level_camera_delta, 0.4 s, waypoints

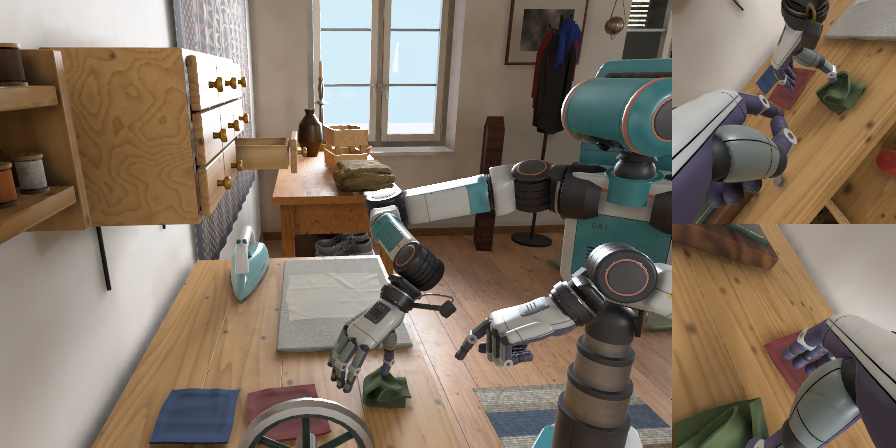R 52 511 687, -14 99 -3, -77 -13 -63, 83, tips 15 -2 122, 21 96 121, 4 97 123, -13 97 120, -28 96 102. L 250 425 584, -13 99 -1, 97 12 -21, 0, tips 33 -78 94, 29 -110 115, 5 -29 74, -8 -26 69, -19 -28 64. Camera 570, 0 31 95, 100 0 0

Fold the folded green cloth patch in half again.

R500500500500500500500t500500500i500500500m500500500r500500500l500500500 L463567513498549506500t500500500m500500500r500500501l501499500
